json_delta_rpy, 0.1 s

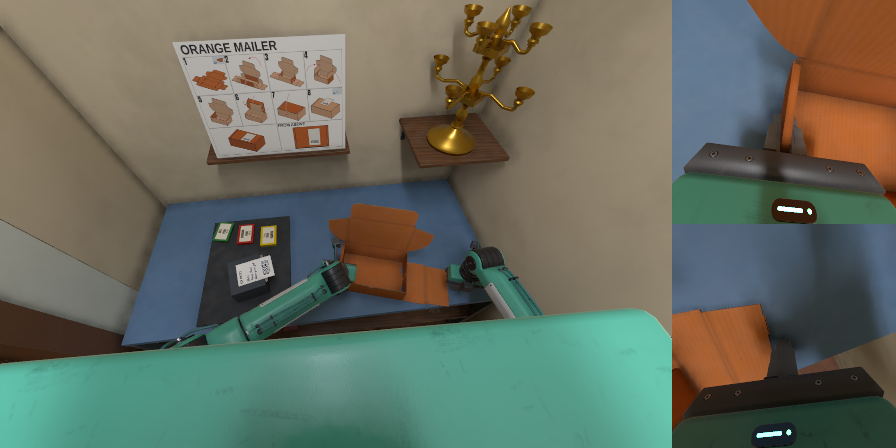R 394 -435 872, 1 1 -100, -26 -97 -1, 0. L 500 -56 889, 55 -15 -82, -26 -97 0, 9. Base. Head -5 56. Camera 122 -7 1703, 56 -5 -83, -8 -100 0

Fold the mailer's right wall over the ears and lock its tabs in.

{"right": {"position": {"x": 1.8, "y": 5.6, "z": 0.5}}, "left": {"position": {"x": 0.1, "y": -0.5, "z": -0.1}, "grip": 0.00}}
